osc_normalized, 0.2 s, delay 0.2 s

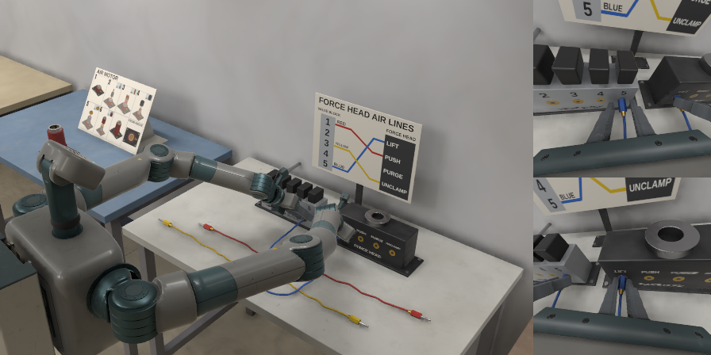R 947 -95 68, 65 28 -70, 13 -96 -26, 17. L 925 63 69, 70 -12 -71, 10 -96 26, 36. Base. Camera -395 -1153 1273, 59 63 -51, 73 -68 1

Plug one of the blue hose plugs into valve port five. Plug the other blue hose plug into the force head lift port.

[-0.002, 0.001, 0.002, 0.000, 0.000, 0.000, 0.51, 0.000, 0.000, 0.000, 0.000, 0.000, 0.000, 0.44, 0.000, 0.000, 0.000]
